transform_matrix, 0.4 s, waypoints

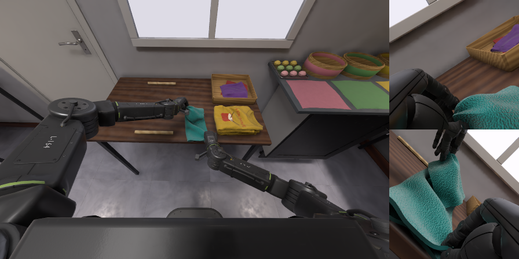R 506 -62 779, 47 4 -88, 88 8 47, 0, tips 12 32 105, 18 42 105, 3 40 106, -11 38 102, -24 40 92. L 660 46 855, 28 -29 -92, -94 12 -32, 7, tips 14 -30 104, 18 -51 107, 3 -48 105, -11 -41 103, -23 -42 92. Base. Head 0 54. Camera 127 0 1384, 59 0 -81, 0 -100 0
right matrix: -0.086 0.879 0.468 0.506 0.996 0.076 0.040 -0.062 0.000 0.470 -0.883 0.779; gripper: 0.000; thumb: 0.012 0.032 0.105; index: 0.018 0.042 0.105; middle: 0.003 0.040 0.106; ring: -0.011 0.038 0.102; little: -0.024 0.040 0.092
left matrix: -0.203 -0.939 0.278 0.660 -0.950 0.120 -0.289 0.046 0.238 -0.323 -0.916 0.855; gripper: 0.007; thumb: 0.014 -0.030 0.104; index: 0.018 -0.051 0.107; middle: 0.003 -0.048 0.105; ring: -0.011 -0.041 0.103; little: -0.023 -0.042 0.092
base: 0.000 0.000 0.000
head: 0.002 0.941

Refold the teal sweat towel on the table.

right matrix: -0.086 0.935 0.343 0.500 0.996 0.081 0.027 -0.063 -0.003 0.344 -0.939 0.777; thumb: 0.015 0.056 0.095; index: 0.016 0.029 0.100; middle: 0.004 0.034 0.102
left matrix: -0.204 -0.938 0.279 0.653 -0.950 0.121 -0.290 0.045 0.238 -0.324 -0.916 0.854; gripper: 0.000; thumb: 0.015 -0.050 0.095; index: 0.017 -0.034 0.100; middle: 0.004 -0.042 0.103
head: 0.004 0.940
